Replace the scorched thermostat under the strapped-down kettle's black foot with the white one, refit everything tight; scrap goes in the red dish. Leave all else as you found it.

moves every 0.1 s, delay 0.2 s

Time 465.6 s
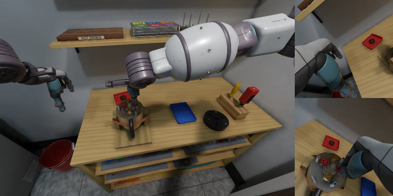C542 R484595355499600500483499598000t522548654i525565655m509554588e602513333 L411582344500600500518500402072t522505653i521380654m508446593e335538235 E490542

R500508500
R500508500t501505498i501495498
R500511499t501508498i501492498m500500497
R500513499m500500496
R501515500
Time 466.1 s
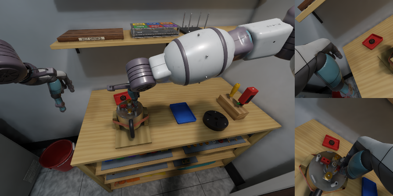C542 R484599356499600502483498598000t521548653i525564655m509554588e602515334 L411583344500600500518500402072t522505653i521380654m508446593e335538235 E490542

R501515500m500500496
R501515500m500500496
R501514500
R501507500m500501497
R501500500
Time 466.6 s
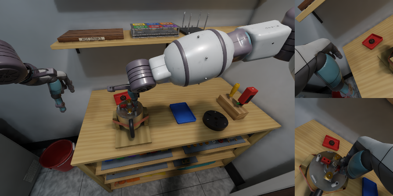C542 R484599356499600503483497598000t521549653i525564655m509554582e602516335 L411583344500600500518500402072t522505653i521380654m508446593e335538236 E490542

R501493500e500493498
R499488500e497489498
R490489498
R481496495
R473499495
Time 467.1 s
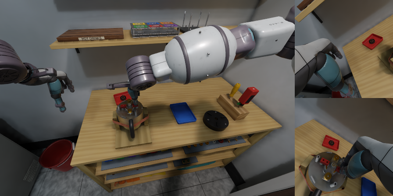C542 R484596355499600502483498598000t521549653i525564655m509555579e602513333 L411583344500600500518500402072t522505653i521380654m508446593e335538234 E490542

R470501496e469498511
R473502496e471497509 Le501500501
R480501496e477497506
R489501498t501504499i501496499e486498503
R498509498t501502499i501497499m500500502e496507503
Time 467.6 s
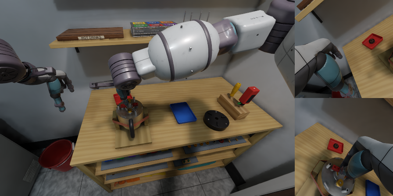C542 R473595353500600501483499598000t521549653i525564655m509555579e589512337 L411583344500600500518500402072t522505653i521380654m508446593e335538235 E490542

R500508500m500499504e499508502
R500508501t500501499i500499500m500499506e499504501
R500508501t500502499i500502500m500499507e500504501
R500508500m500500507e499504501
R501511499t500506498i500499499
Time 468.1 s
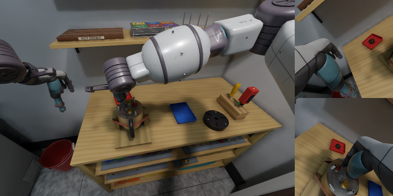C542 R469598352500600501483499598000t521547654i526563655m509555583e585514339 L411583344500600500518500402072t522505653i521380654m508446593e335538235 E490542

R501512500t501508498i501495498m500500499
R501513500i501495498m500500496
R501514500t501509498i501494498
Rt501510498m500500496
R501513499
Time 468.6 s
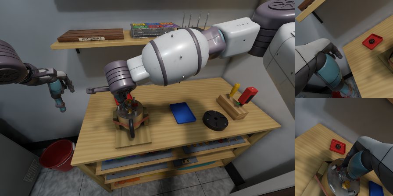C542 R469599354499600502483498598000t521547653i526560654m509554587e585515340 L411583344500600500518500402072t522505653i521380654m508446593e335538235 E490542

R500506499m500500496
R500499499
R500492500m500501497
R501487500m500501498e502489497
R501488499t502501500i499504501m500501501e501489497
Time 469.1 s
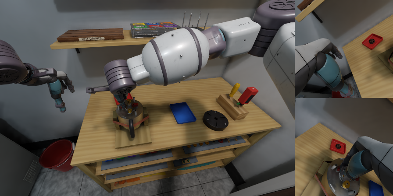C542 R469599353499600501483498598000t520549653i526561654m509554581e585515339 L411583344500600500518500402072t522505653i521380654m508446593e335538235 E490542

Rt502502500m500499506e500497499
Rm500499509
Rm500499509
Rm500500506
Rm500500504
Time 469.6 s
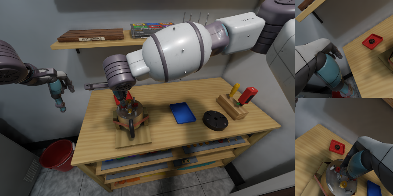C542 R470595353500600501483499598000t519547654i526563655m509554585e586513339 L411583344500600500518500402072t522505653i521380654m508446593e335538235 E490542

hold
hold
Rm500500501
Rt502503499i500502501
hold
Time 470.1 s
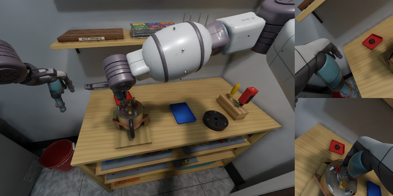C542 R469595353499600501483499598000t519547654i526563655m509554592e586512339 L411583344500600500518500402072t522505653i521380654m508446593e335538235 E490542

Rt502502499
Rt502504499i500497499m500500499
Rt502505499i500496499m500500497
Rm500500496
R500498500m500500496
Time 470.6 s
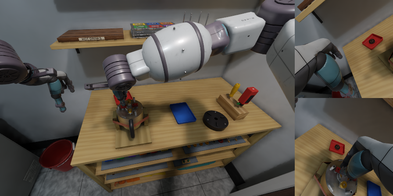C542 R469595353499600501483499598000t520549653i525565655m509554592e586512338 L411583344500600500518500402072t522505653i521380654m508446593e335538235 E490542

R500497500t501502499i500499499
R500497500m500500501
Rt501501499i500501500m500500502
Rm500500503
Rm500500503
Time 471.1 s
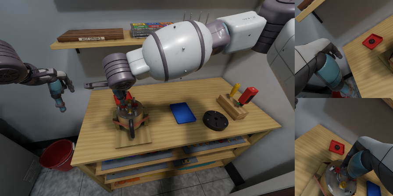C542 R469594353499600501483499598000t519547654i525563654m509554589e586512338 L411583344500600500518500402072t522505653i521380654m508446593e335538235 E490542

hold
Rt501498501i500505501m500501503
Rt500476503i498539504m499508518
Rt499444498i498572495m497542544
Rt500426486i504586480m497584542
Rt501434477i506565475m498590522
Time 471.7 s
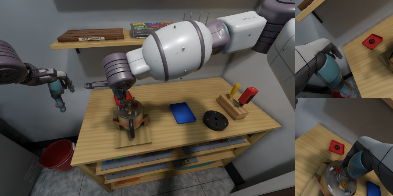C542 R469594353499600501483499598000t520542655i525569656m509555597e586512338 L411583344500600500518500402072t522505653i521380654m508446593e335538235 E490542

Rt500461480i506532479
Rt502481486
Ri501505494m500513494
Rt501497495i500503496
hold
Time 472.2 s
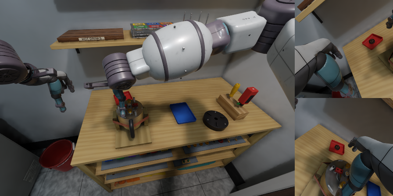C542 R469594353499600501483499598119t520459634i530657634m505652636e586512338 L411583344500600500518500402072t522505653i521380654m508446593e335538235 E490542

Rt500500499i500498501m501500500
R503494501t500504503i500494505m501495505 L504502498500505500500
R508487501t501505504i500495505 L509504495501512500500
R522491502t500505504i500496504m500496504e523494491 L515506491501520500500
R539505503t500504505i500496504m500496504e539503487 L520508488502527499500
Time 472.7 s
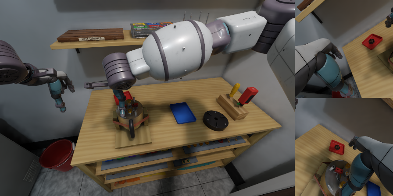C542 R470594353500600501482499598119t521457631i530658632m506658633e587512338 L412584344500600500516500401072t522505653i521380654m508446593e335538234 E490542

R552515504t500501502i500499500m499500500e551509483 L523509486502531499500
R558520505499500500500t500503501i500498501m500498500e557515478 L525510486502533499500e497503487
R560519505t500501501i500499501m500499501e559516473 L524509487502532499500
R560519506t500501501i500500501m500499501e558517469 L522508488501530499500
R559522504t500503502i500498501m500499501e557517466 L518510489501525499500
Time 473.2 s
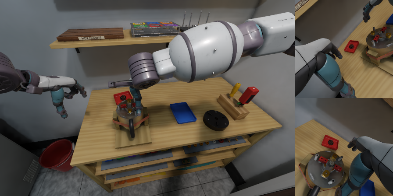C542 R490596354499600501482499598119t521462636i530653637m506653638e608513331 L422587338501600503469503405072t522505653i521380654m508446593e334540228 E490542

R559520505t500504503i500497501m500498501e554518462 L514506492501519499500
R559519505t500500501i500499501m500500501e551518459 L508504495500512499500
R559519505t500499500m500501500e549519456
R559521505t500501501i500499501m500499500e545520454
R559519505500500499500t500498500i500501500m500499500e543518451
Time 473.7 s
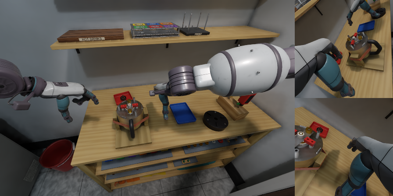C542 R521607358499600501482499598119t522466639i530650639m506651639e637523312 L430591334503600505434506425072t522505653i521380654m508446593e334541229 E490542

R560520505i500501500m500500501e537516451
R560521505m500501500e534516450
R559520505t500499499e530517450
R559518505500500500500e526517450
R559519505e522515452
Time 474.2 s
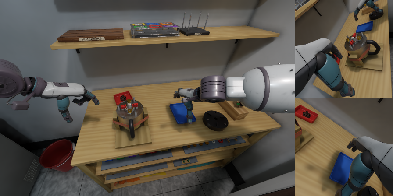C542 R552617361500600500482500598119t521464639i530652639m506652640e658532287 L431592334503600504434506425072t522505653i521380654m508446593e334541229 E490542

R560520505
R559520505
R559520504
R555518505500500500500
R551517504
